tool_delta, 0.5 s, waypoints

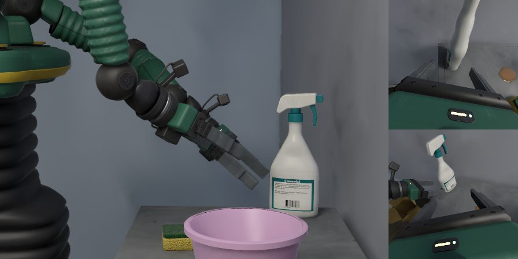R 50 215 1220, 70 53 47, 55 2 -84, 99. L 139 314 1394, 73 64 -24, -31 0 -95, 99. Camera 394, 0 15 99, 100 0 0

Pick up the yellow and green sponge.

R361510477450497530500 L499500500500500500500
